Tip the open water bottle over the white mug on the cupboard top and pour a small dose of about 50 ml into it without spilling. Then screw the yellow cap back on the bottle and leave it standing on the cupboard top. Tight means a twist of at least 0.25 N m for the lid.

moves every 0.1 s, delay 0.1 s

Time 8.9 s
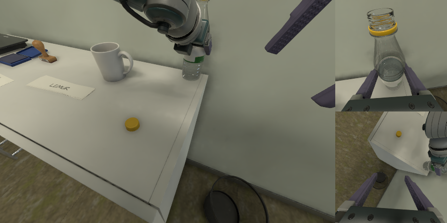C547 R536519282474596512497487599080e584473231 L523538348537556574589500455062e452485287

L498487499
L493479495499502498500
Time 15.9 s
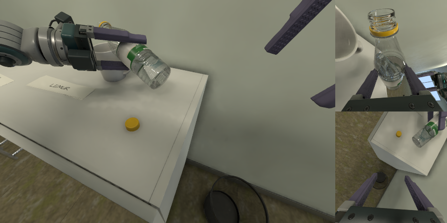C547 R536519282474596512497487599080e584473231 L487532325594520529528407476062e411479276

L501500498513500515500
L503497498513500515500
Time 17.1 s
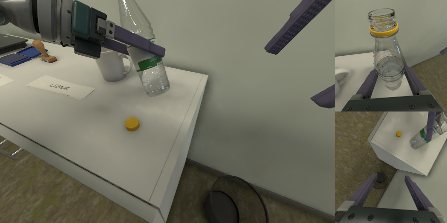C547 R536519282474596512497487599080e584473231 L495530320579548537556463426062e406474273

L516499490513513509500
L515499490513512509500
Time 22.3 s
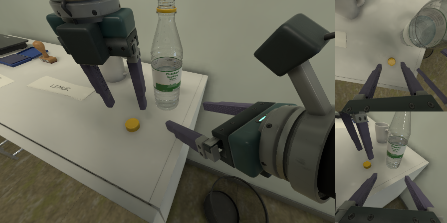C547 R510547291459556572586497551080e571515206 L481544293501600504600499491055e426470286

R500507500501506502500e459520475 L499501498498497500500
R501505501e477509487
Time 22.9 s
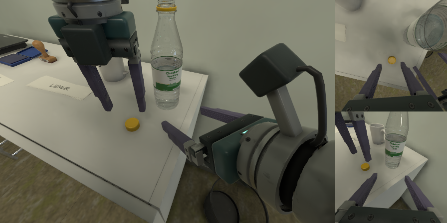C547 R509550291463553576590500544080e554525195 L480545291500600500600500497055e427471286

L500505500
L500511500
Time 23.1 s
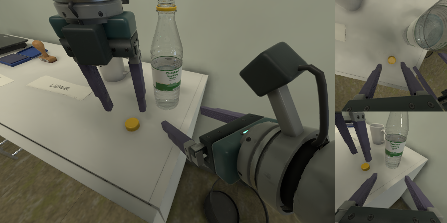C547 R509550291463553576590500544080e554525195 L481545291500600500600500497055e427471286

L501520499
L501528499
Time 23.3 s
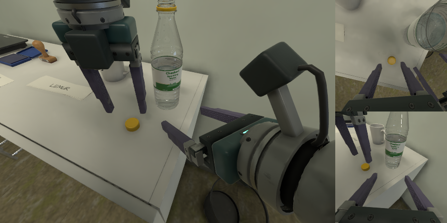C547 R509550291463553576590500544080e554525195 L481546291500600500600500497055e427471286

L502526499
L501519499
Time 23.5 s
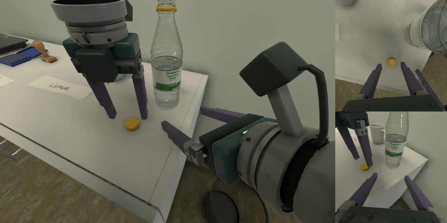C547 R509550291463553576590500544080e554525195 L481552291500600500600500497055e428474287

L500510500
L500506500
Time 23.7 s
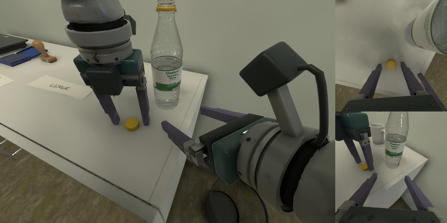C547 R509550291463553576590500544080e554525195 L481556291500600500600500497055e429476287

hold
hold
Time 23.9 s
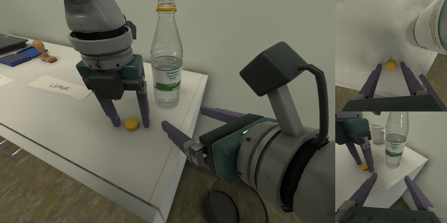C547 R509550291463553576590500544080e554525195 L481557291500600500600500497055e430477286

hold
L500500500500500500460
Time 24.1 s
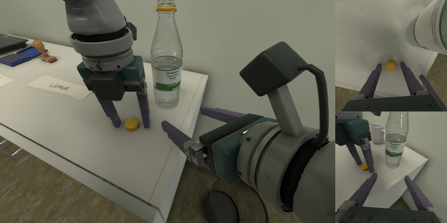C547 R509550291463553576590500544080e554525195 L481557291500600500600500497055e430477286

L500500500500500500460
L500500500500500500460
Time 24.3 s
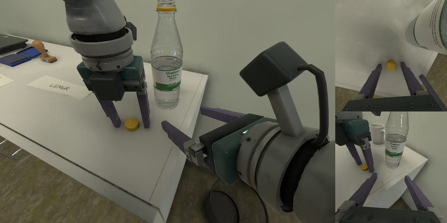C547 R509550291463553576590500544080e554525195 L481557291500600500600500497055e430477286

hold
L500500500500500500460
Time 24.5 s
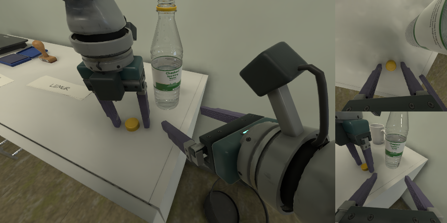C547 R509550291463553576590500544080e554525195 L481557291500600500600500497050e430477286

L500500500500500500460
hold
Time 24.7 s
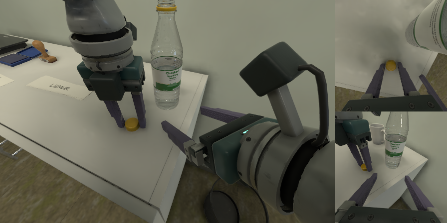C547 R509550291463553576590500544080e555525195 L481557291500600500600500497031e430477286

hold
hold
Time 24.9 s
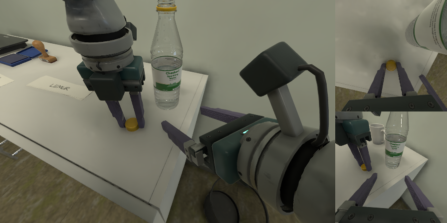C547 R509550291463553576590500544080e555525195 L481557291500600500600500497031e430477286

hold
R500499500 L500498500
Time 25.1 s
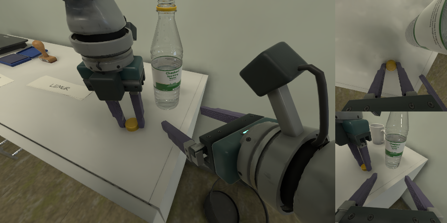C547 R509550291463553576590500544080e554525195 L481557291500600500600500497031e430477286

R500493500e500493500 L500493500e501491501
R500485500e500484500 L500485500e501483501
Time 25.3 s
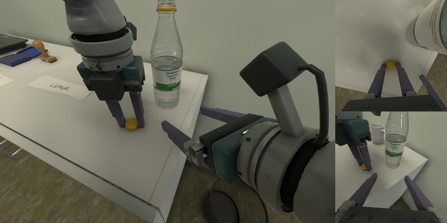C547 R509550291463553576590500544080e554525195 L481557291500600500600500497031e430477286

R500477500e500477500 L500477501e501477500
R500472500e500475501 L500471501e499474500
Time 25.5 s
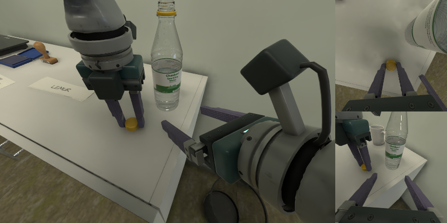C547 R509547291463553576590500544080e555521195 L481555291500600500600500497031e430473287

R500471500e501476501 L500471500e499473500
R500474500e500477501 L500474500e500475500
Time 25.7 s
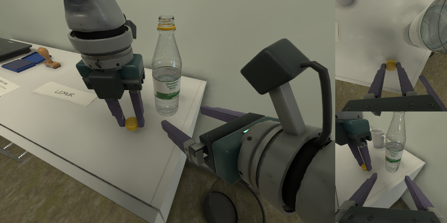C547 R509546291463553576590500544080e555521195 L481554291500600500600500497031e429472287

R500477500e500477500 L500477500e500478500
R500477500e500477500 L500478500e500478500
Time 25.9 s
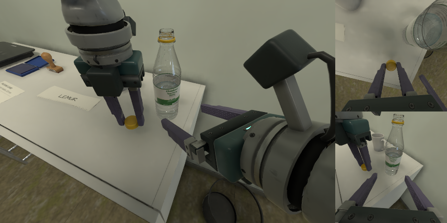C547 R509546291463553576590500544080e555521195 L481553291500600500600500497031e429472287

R500477500e500477500 L500478500e501477500
R500480500e500477499 L500480500e501478500
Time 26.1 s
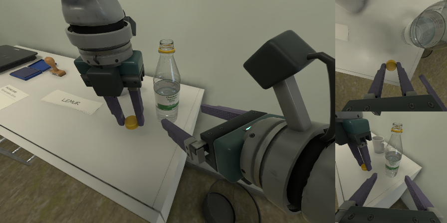C547 R509547291463553576590500544080e555524195 L481554291500600500600500497031e429475287

R500486500e500479498 L500485500e502482500
Re500487499
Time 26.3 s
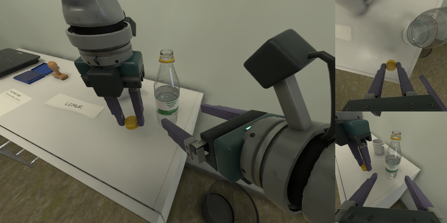C547 R509547291463553576590500544080e555524195 L481555291500600500600500497031e430475287

hold
hold
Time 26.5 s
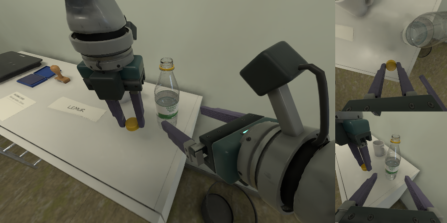C547 R509550291463553576590500544080e555524195 L481557291500600500600500497031e430476287

hold
hold
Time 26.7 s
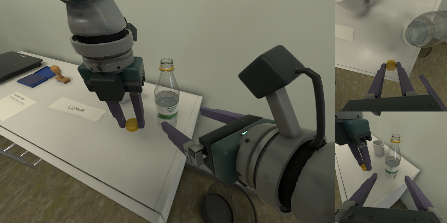C547 R509550291463553576590500544080e555525195 L481558291500600500600500497031e430477287

R497503508501500501500 L502492502500495500500
R492508517503500502500 L504482504500490500500
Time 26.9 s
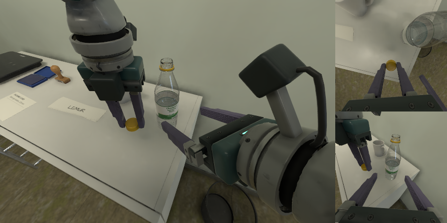C547 R509550291463553576590500544080e555525195 L481557291500600500600500497031e430477287

R486514529505500503500 L507467508500482500500
R482518536505500503500e478501527 L510457510500475500500
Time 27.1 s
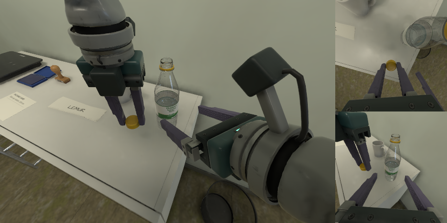C547 R508551294462551577590500544080e553525197 L482554292500600500600500503031e430475287

R480517541504500502500e473498534 L512450512500471500500
R480513542503500501500e474493538 L512448512499470500500
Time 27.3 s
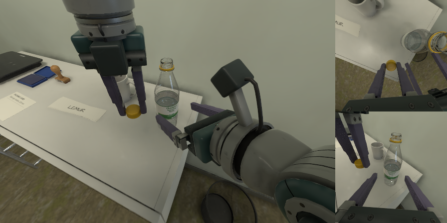C547 R505555301461548579590500544080e550525202 L484546294500600501598499519031e430472287

R483508534 L512448512499470500500
R488505524 L514452514500470500500
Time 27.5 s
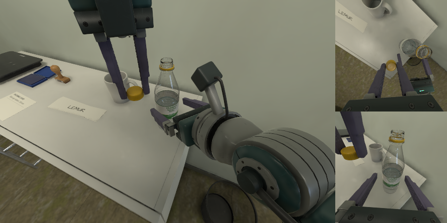C547 R501558309461546580590500544080e544524210 L486536296500600500592499538031e432468288

R493503514 L522467522500471500500
R496502509500500500460 L529483530500473500500
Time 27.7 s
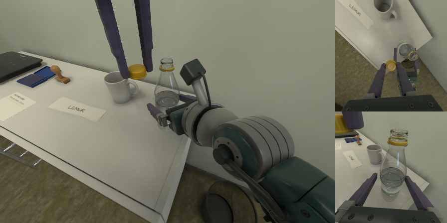C547 R498559315461545580590500544080e541521216 L489525300500600500580500560031e437462289

R499501504500500500460 L528496528500479500500
R499500501500500500460 L522500522501486500500
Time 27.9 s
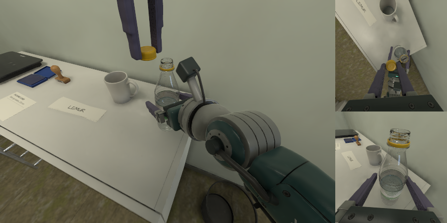C547 R497559316461545580590500544080e541521217 L494522304500600499571501571031e441462289

R499500500 L512502513501492500500
R500500500500500500460 L506501507501496500500
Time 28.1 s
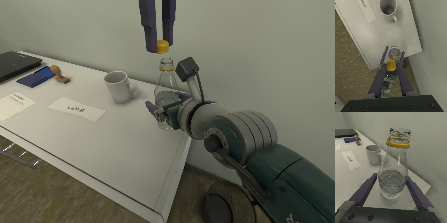C547 R497559316461545580590500544078e540521218 L498522309500600499563501578031e447462290

R500500500500500500460 L502501503
R500500500500500500490
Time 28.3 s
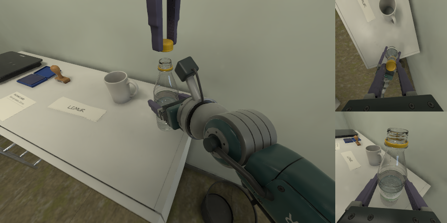C547 R497559317461545580590500544062e540521218 L500522310500600500560500580031e449462290

R500501500500500500490
R500501500500500500490
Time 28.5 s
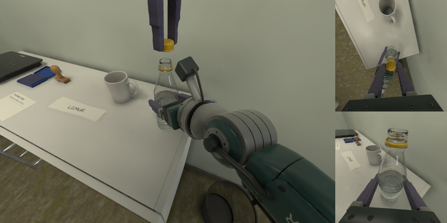C547 R497559317461545580590500544061e540521218 L500522311500600500560500580031e449462290

R500501500500500500490
hold
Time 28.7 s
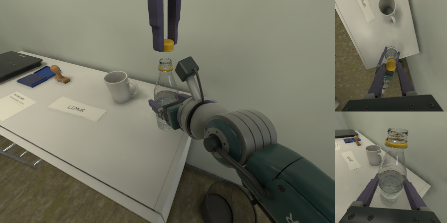C547 R497559317460545580590500544061e540521218 L500523311500600500560500580031e449462290

hold
hold
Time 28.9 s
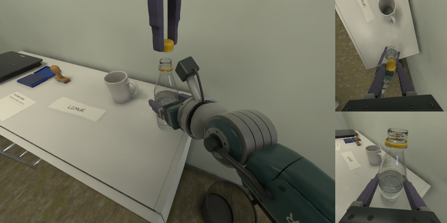C547 R497559317460545580590500544061e540521218 L500523311500600500560500580031e449462290

hold
L500503501
